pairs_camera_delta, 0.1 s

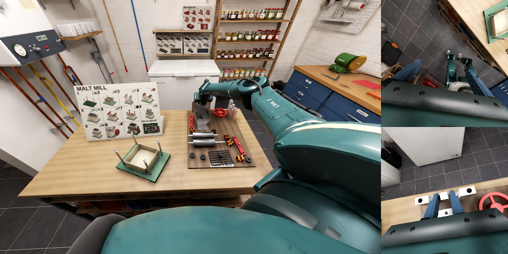R 74 -167 865, -4 13 99, 100 -4 4, 26. L -372 136 129, 0 73 68, 85 -36 39, 110. Base. Head -32 43. Camera 555, 0 -73 -68

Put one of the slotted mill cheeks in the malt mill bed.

R: position x=+0 y=-1 z=-1 grip=-26 | base forward=+0 left=+0 turn_left=+0.0 | head pan=+0.2 tilt=+0.0
